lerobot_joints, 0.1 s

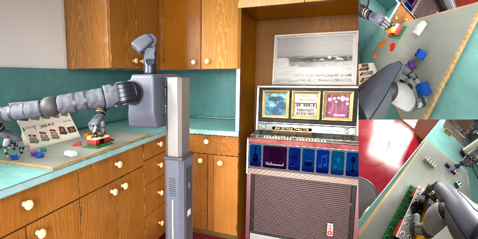R joints 96 28 -110 113 99 -41 -11, 387 14 63, -7 -9 -99, -2 100 -9, 15, tips 16 25 107, 18 66 106, 7 45 63, -10 43 56, -22 42 51. L joints 77 41 -82 23 117 -103 -135, 574 438 36, 11 -5 -99, 45 89 0, 18, tips 15 -24 123, 16 -70 124, 6 -44 72, -10 -40 65, -21 -39 58. Torso joints 744. Base. Camera -810 1489 413, 42 -90 -13, -91 -42 -1
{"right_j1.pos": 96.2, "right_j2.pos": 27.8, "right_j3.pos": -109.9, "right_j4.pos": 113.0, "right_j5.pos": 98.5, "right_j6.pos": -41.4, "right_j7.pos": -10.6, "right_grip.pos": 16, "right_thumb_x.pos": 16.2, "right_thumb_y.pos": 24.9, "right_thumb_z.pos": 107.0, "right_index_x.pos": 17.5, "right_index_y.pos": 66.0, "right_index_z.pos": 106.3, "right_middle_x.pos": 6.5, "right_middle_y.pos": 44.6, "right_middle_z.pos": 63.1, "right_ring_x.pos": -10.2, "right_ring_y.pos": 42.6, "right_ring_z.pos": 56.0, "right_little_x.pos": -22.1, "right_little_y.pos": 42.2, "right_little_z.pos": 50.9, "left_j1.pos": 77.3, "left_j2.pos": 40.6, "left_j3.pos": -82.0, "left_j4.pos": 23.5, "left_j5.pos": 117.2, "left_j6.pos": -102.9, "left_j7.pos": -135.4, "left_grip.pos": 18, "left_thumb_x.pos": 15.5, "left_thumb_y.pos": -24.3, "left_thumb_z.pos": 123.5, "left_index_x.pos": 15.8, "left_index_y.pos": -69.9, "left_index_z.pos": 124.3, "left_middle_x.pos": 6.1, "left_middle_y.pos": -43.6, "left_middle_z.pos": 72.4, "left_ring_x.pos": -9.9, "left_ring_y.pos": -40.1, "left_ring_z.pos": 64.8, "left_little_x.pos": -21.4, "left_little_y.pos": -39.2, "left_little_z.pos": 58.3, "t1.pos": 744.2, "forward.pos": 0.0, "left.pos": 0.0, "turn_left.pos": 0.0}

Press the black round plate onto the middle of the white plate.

{"right_j1.pos": 96.0, "right_j2.pos": 27.7, "right_j3.pos": -110.2, "right_j4.pos": 113.0, "right_j5.pos": 98.3, "right_j6.pos": -41.5, "right_j7.pos": -10.6, "right_grip.pos": 1, "right_thumb_x.pos": 15.9, "right_thumb_y.pos": 35.9, "right_thumb_z.pos": 101.5, "right_index_x.pos": 19.5, "right_index_y.pos": 54.9, "right_index_z.pos": 102.8, "right_middle_x.pos": 6.5, "right_middle_y.pos": 44.7, "right_middle_z.pos": 63.1, "right_ring_x.pos": -10.3, "right_ring_y.pos": 42.8, "right_ring_z.pos": 56.0, "right_little_x.pos": -21.5, "right_little_y.pos": 41.8, "right_little_z.pos": 50.8, "left_j1.pos": 77.3, "left_j2.pos": 40.6, "left_j3.pos": -81.9, "left_j4.pos": 23.4, "left_j5.pos": 117.1, "left_j6.pos": -102.8, "left_j7.pos": -135.5, "left_grip.pos": 28, "left_thumb_x.pos": 14.9, "left_thumb_y.pos": -17.2, "left_thumb_z.pos": 124.2, "left_index_x.pos": 15.2, "left_index_y.pos": -76.3, "left_index_z.pos": 125.0, "left_middle_x.pos": 6.1, "left_middle_y.pos": -43.7, "left_middle_z.pos": 74.5, "left_ring_x.pos": -9.9, "left_ring_y.pos": -40.6, "left_ring_z.pos": 66.0, "left_little_x.pos": -21.0, "left_little_y.pos": -38.9, "left_little_z.pos": 58.4, "t1.pos": 743.7, "forward.pos": 0.0, "left.pos": 0.0, "turn_left.pos": 0.0}
